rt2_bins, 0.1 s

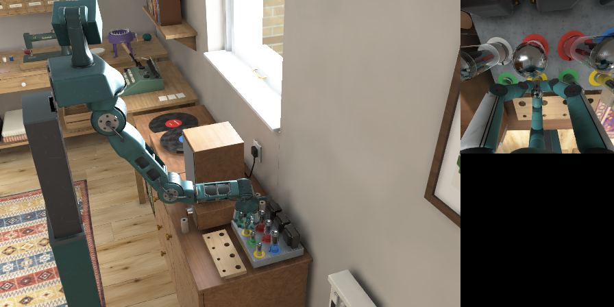R 552 -30 72, 0 2 -100, -60 -80 -2, 14, tips 0 -15 151, 12 7 151, -14 8 151. Base. Camera -38 -1359 1295, 31 79 -52, 92 -38 -2

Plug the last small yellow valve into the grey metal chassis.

0 128 128 127 128 128 128 255 128 118 135 139 135 140 117 135 139 128 128 128
